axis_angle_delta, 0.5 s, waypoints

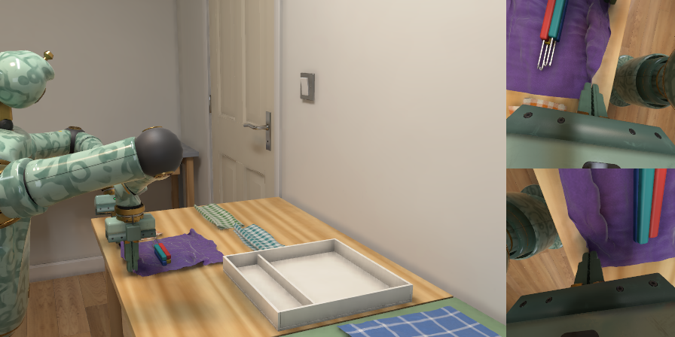R 398 -76 20, -1 0 -100, 100 0 -1, 2. L 401 108 29, -1 -45 -89, -100 1 1, 2. Base. Camera 190 -1307 521, 39 90 -21, 92 -40 -1

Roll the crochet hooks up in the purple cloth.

right position: 1.6 0.0 1.9; rotation: 0.04 1.00 0.00 3.4; gripper: 0.4
left position: 1.6 -0.1 1.1; rotation: 0.07 0.99 0.12 3.8; gripper: 0.4
base: 0.0 0.0 0.0
